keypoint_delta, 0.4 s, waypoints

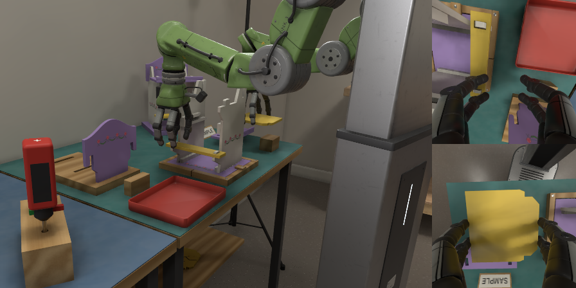R 152 279 1264, 14 99 -8, -51 0 -86, 116, tips 18 -67 147, 18 65 147, -18 65 147, -18 -66 147. L -101 279 964, 1 100 7, -38 7 -92, 54, tips 18 35 146, 18 -35 146, -18 -35 146, -18 35 147. Base. Camera 1179, 1 29 96, 100 -5 0

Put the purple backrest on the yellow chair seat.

R407468436493501485508499510t500514502i500479503m500479503r500522504 L446458485512496483440501493t500500500i500499500m500500500r500501500 B500500500
